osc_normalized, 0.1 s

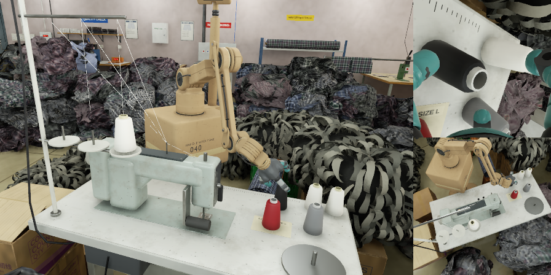R 617 62 895, 18 68 -71, 78 33 53, 91, tips 0 -56 119, 49 28 119, -49 28 120. Camera 1302 -861 1458, -75 58 -33, 60 80 3

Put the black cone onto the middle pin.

[0.001, 0.009, -0.094, 0.000, 0.000, 0.000, -0.24, 0.000, 0.017, 0.000, -0.011, -0.006, 0.000, 0.009, -0.005, 0.000]
